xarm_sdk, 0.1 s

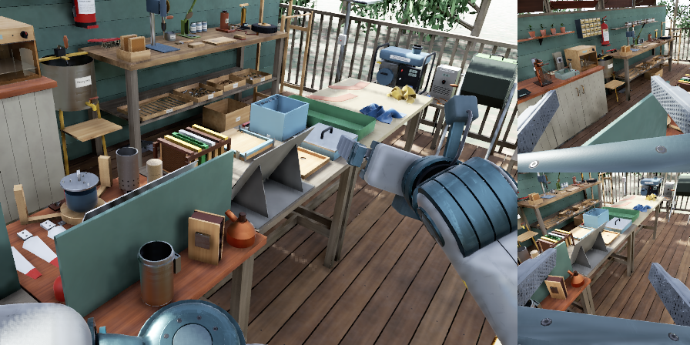R 234 -573 646, 88 -38 -29, -45 -87 -22, 128. L 567 346 621, 98 -20 -7, -20 -98 3, 128. Base. Camera -227 -167 918, 81 -35 -47, -36 -93 8
right.set_servo_cartesian([233.7, -572.9, 646.0, -142.4, -68.5, -62.8])
right.set_gripper_position(850)
left.set_servo_cartesian([567.4, 345.8, 620.9, 154.4, -85.5, 14.1])
left.set_gripper_position(850)
base.move(0.0, 0.0, 0.0)

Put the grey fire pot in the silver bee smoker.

right.set_servo_cartesian([233.7, -573.8, 645.8, -142.3, -68.4, -63.0])
left.set_servo_cartesian([567.3, 344.9, 621.3, 155.6, -85.6, 12.9])
base.move(2.0, -13.7, 1.0)
